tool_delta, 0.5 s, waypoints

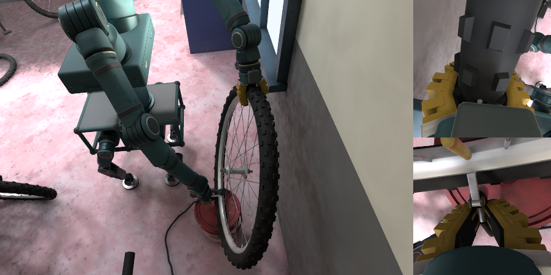R -104 1130 539, 10 98 17, 4 16 -99, 7. L 93 618 635, 9 91 -42, -98 1 -18, 35. Camera 1388, -7 78 62, 100 9 0

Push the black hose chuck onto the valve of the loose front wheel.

R500500500500500500493 L500500500500500500491
